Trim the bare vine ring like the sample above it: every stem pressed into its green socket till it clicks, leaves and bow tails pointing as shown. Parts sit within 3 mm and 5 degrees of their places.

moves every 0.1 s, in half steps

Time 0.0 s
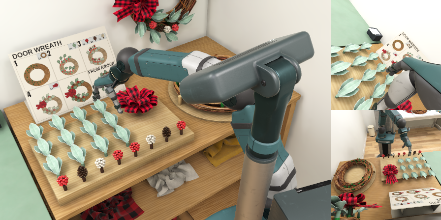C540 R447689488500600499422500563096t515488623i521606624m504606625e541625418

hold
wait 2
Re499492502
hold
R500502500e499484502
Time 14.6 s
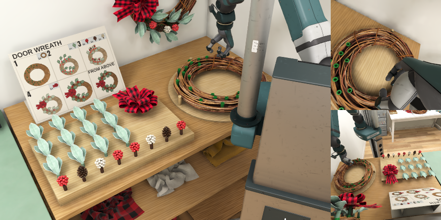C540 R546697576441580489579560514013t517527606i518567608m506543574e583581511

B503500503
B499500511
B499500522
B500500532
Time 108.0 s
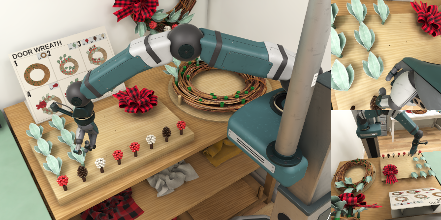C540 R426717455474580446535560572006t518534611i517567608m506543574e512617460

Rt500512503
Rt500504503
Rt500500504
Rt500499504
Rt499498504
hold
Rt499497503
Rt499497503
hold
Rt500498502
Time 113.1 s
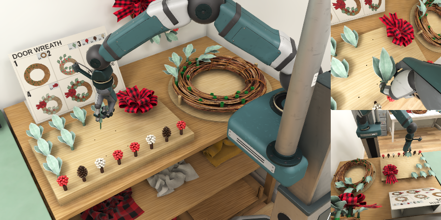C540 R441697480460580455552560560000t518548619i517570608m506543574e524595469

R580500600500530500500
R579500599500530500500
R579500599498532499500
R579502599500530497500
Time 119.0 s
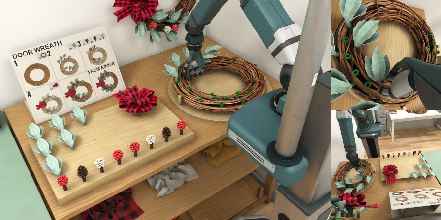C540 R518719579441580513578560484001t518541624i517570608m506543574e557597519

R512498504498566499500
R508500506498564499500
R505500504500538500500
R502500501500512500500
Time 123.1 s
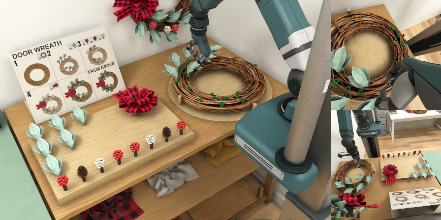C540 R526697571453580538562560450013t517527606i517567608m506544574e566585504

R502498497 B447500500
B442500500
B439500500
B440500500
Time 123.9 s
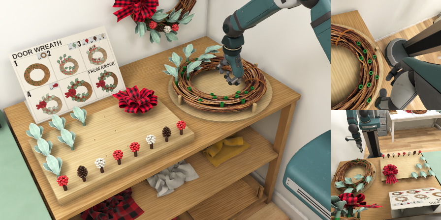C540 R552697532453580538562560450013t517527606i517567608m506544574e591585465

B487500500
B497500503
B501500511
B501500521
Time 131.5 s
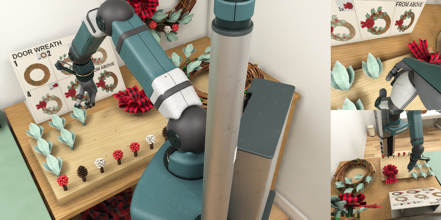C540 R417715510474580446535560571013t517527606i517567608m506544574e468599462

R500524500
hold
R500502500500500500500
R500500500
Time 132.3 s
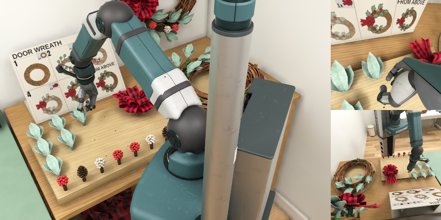C540 R417717510474580446535560572001t518539611i517567608m506544574e467601463

Rt500505503
Rt499500504
Rt499499504
Rt499498504
Rt500498504
Rt500497503
Rt500497503
Rt499497503
hold
R500504500t499498502
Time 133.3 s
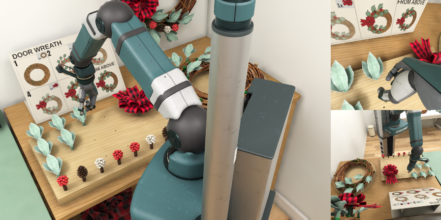C540 R417717510474580446535560572004t516536621i517567608m506544574e467601463

R501524498t499498502
R501544498
R500552497t500498501
R500548497t500498501
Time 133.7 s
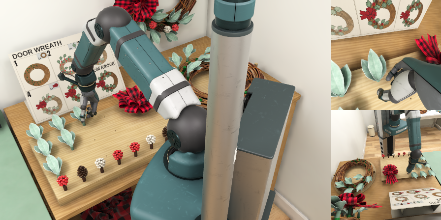C540 R417726510474580446535560572006t516534623i517567608m506544574e465606465

R496534499t500498501
R489518502
R484508501t500499501
R483502500
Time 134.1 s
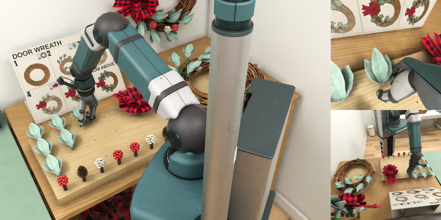C540 R415730510474580446535560572008t515532624i517567608m506544574e463610466

R487500501t500499500
R496500499500498500500
hold
hold
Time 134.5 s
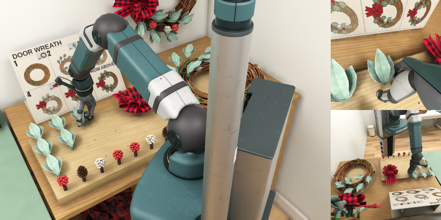C540 R414730510474580446534560572009t515531624i517567608m506544574e463611466

Rt500482500
R498500499t500498500
Rt501519497
Rt502527496
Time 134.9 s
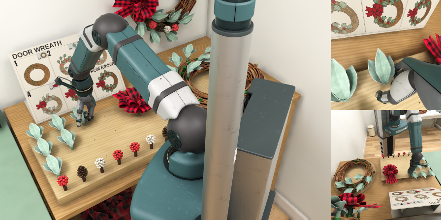C540 R414730510474580446534560572005t516535624i517567608m506544574e463611466

Rt502522495
hold
Rt501509496
Rt502510495
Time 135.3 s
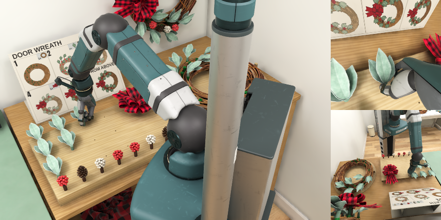C540 R414730510474580446534560572000t516547621i517568608m506544574e463611466

R502500501t502511495
hold
Rt502511494
hold
hold
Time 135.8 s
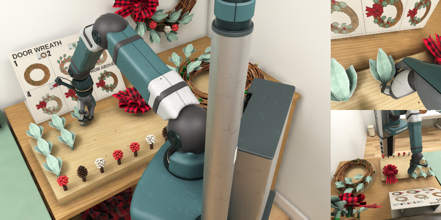C540 R414730509474580446534560572000t516548620i517569607m506544574e463611466

R500494500
R498484499
R500472500
R500460500
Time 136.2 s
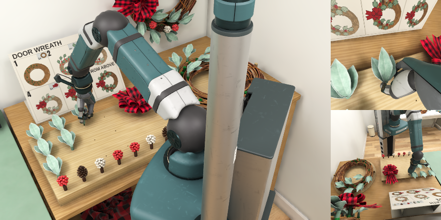C540 R414726510474580446535560572000t517550620i517571608m506544574e463608465

R501460498t502505498
R498462499t502507496
R498450499
R501430498t502507496
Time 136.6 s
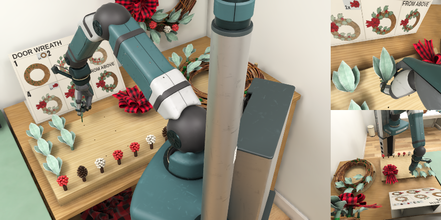C540 R414715509474580446534560572000t518550619i517571608m506544574e465602463

R513416502500502500500t502507496
R527414507500504500500t502508495
R554432514498506499500
R579456520498508499500
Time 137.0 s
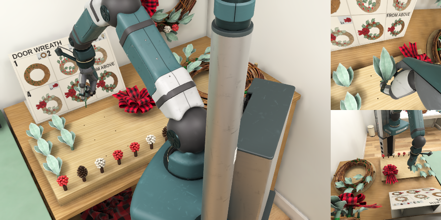C540 R422699511472580447537560571000t518550619i517571608m506544574e472591459

R597478526500510500500
R606492527500512500500
R612498529498514499500
R617500530498514499500
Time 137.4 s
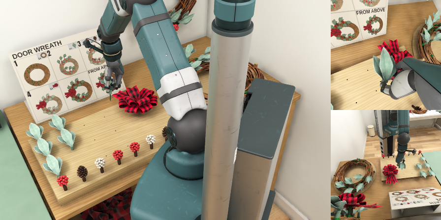C540 R446697518467580450544560566000t518550619i517571608m506544574e484585460

R619500530500514500500
R619500530500514500500
R619500530500514500500
R619502530500514500500
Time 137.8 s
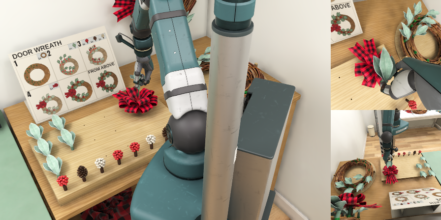C540 R472697524461580454551560561000t518550618i517571608m506544574e497582462

R619502530500514500500
R618500531500514500500
R618500531500514500500
R619500530500514500500
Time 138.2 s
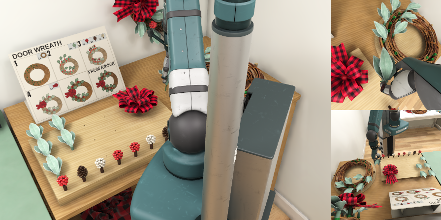C540 R498697531456580458558560555000t518550618i517571608m506544574e509583465

R619500530500514500500
R618500531500514500500
R618500531500514500500
R619502530500514500500
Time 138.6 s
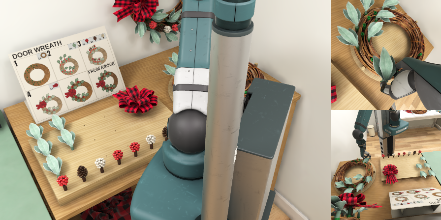C540 R525697538452580463563560548000t518550618i517571608m506544574e521586468

R619502530500514500500
R618500531503514500500
R617500530503514500500
R615500529500514500500
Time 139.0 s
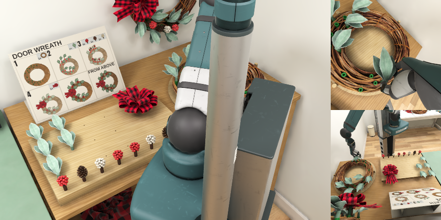C540 R551697545449580469568560541000t518551618i517571608m506544574e534594472

R608504529500512500500
R594512524500510500500
R569536518501508498500
R546558511501506498500
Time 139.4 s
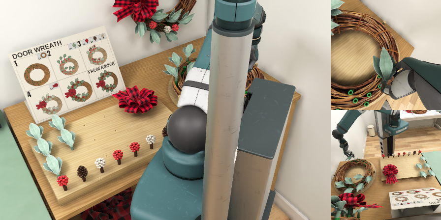C540 R569703549446580472571560536000t518551618i517571608m506544574e544606476

R521558508
R506544502
R500524500
hold
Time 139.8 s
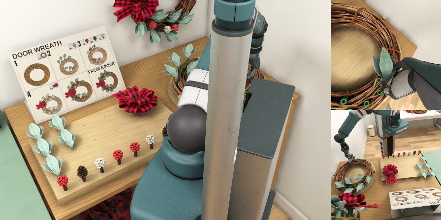C540 R571711550446580473571560536000t518551618i517571608m506544574e547613478

hold
hold
R497510500500496500500
R494522501500492500500
R494524501
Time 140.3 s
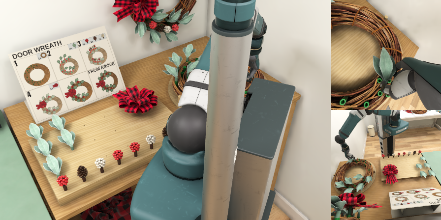C540 R571713550447580471570560538000t518551618i517571608m506544574e547615479

R497520500
R498520496
R496520495
R495520494
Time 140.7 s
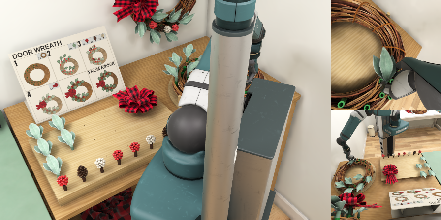C540 R570718550447580471570560538000t519550618i517571608m506544574e547617479

R491520491
R491520491t500505499
R491518491t502510496
R494510495t503513493
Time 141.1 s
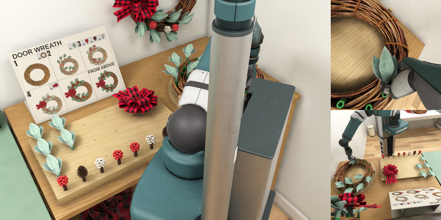C540 R569722548447580471570560538000t518550619i517572608m506544574e546617480

Rt502512494
hold
hold
Rt504491504i500499500
Rt503481506
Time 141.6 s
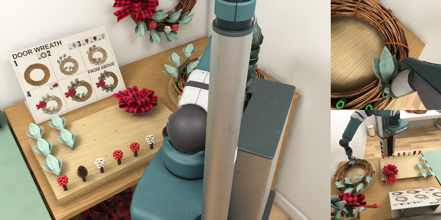C540 R569722548447580472570560539000t518551619i517572608m506544574e546617480

Rt502473507
Rt503485504
Rt502500500
Rt501509498
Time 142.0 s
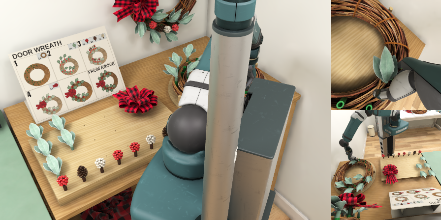C540 R569722548447580471570560538014t523529626i517573607m506544574e546617480

Rt500509498
hold
Ri500499500
R497502498500498500500
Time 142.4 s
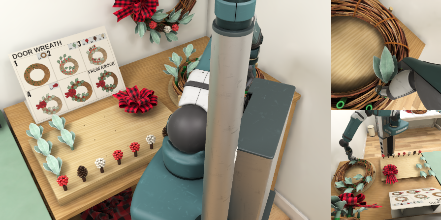C540 R569722548447580471570560538005t523538624i517573607m506544574e546617480

hold
R498500499
hold
R501500498
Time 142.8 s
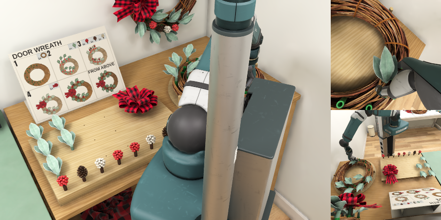C540 R568722548448580471570560539005t523538624i517573607m506544574e546617480

R504500498497500500500
R506496495
R509490491
R511486491t499500500
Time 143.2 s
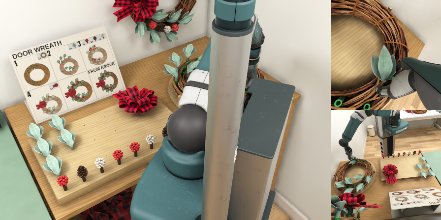C540 R570721547447580470570561538004t523539624i517572607m506544574e547616479

R514486495500506500500t496501500
R513492502500532500500t495502500
R511496508500558500500t495502500
R509498509500570500500
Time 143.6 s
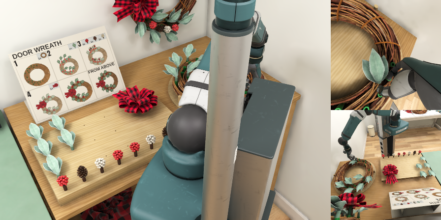C540 R572719548442580483577560521003t518540624i517572607m506544574e548615478

R506498509500566500500t498501500
R503498507500542500500
hold
Rt499500500
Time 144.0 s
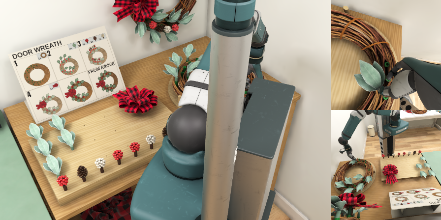C540 R573719550440580503580560495002t516541624i517572607m506544574e548614478

hold
hold
R500502500
R500504500501502498500
R500510500
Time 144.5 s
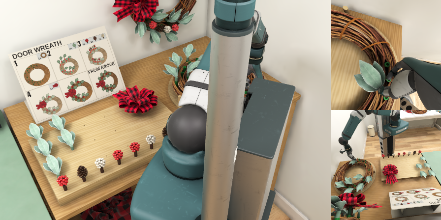C540 R573720550440580504580560495002t516541624i517572607m506544574e548614478

R500514500500500500500
R500518500t501503498
R498524499t501501498
R497530498t502502498
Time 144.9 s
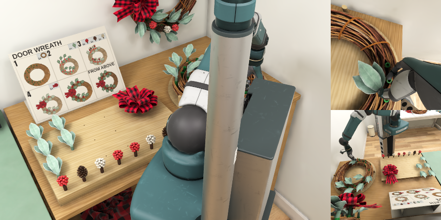C540 R574722550440580504580560496007t514536624i517572607m506544574e549616478

R496534499t503507497
R493530500t503508498
hold
hold
R491508499t501477501i500498500
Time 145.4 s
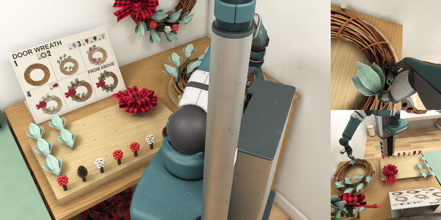C540 R574722550440580504580560496010t514532623i517571607m506544574e549617478

R490490497t501479501i500497499m500500498
R492476497i500496499
R499462492t500493498i500497499m500500497
R504460491t500500497i500497499
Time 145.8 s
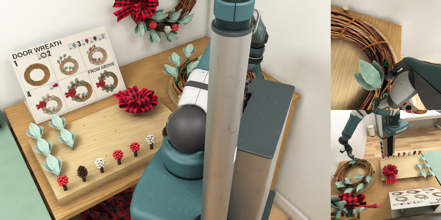C540 R573718549440580504580560496028t515512624i517568607m506544572e548612477

R505460494t500497494i500499501m500500502
R502458497t501502487
R500456497t501506485
R494462495t501508488
